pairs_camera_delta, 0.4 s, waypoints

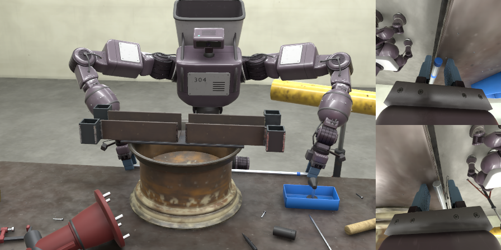R -247 170 1878, 23 91 33, 11 -36 93, 42. L 510 199 1800, -24 90 37, -10 35 -93, 31. Camera 1658, 0 -93 -36

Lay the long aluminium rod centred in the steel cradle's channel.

R: position x=+0 y=+2 z=+1 rotation rx=+0.2 ry=+0.0 rz=+0.0 grip=-40 | L: position x=+0 y=+1 z=+2 rotation rx=+0.5 ry=+0.0 rz=+0.0 grip=-31
